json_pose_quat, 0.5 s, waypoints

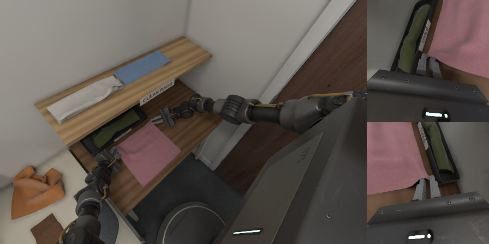R 654 -199 32, 57 64 -51, 73 -11 68, 12. L 651 58 33, 57 -64 -51, -73 -11 -68, 10. Camera 224 172 868, 30 -49 -82, -73 -67 13
{"right": {"position": [0.654, -0.199, 0.032], "rotation": [0.017, 0.559, 0.667, 0.492], "gripper": 0.012}, "left": {"position": [0.651, 0.058, 0.033], "rotation": [0.017, -0.556, 0.669, -0.493], "gripper": 0.010}}

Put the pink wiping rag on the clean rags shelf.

{"right": {"position": [0.653, -0.206, 0.037], "rotation": [0.011, 0.564, 0.668, 0.484], "gripper": 0.017}, "left": {"position": [0.651, 0.065, 0.037], "rotation": [0.013, -0.562, 0.669, -0.485], "gripper": 0.019}}
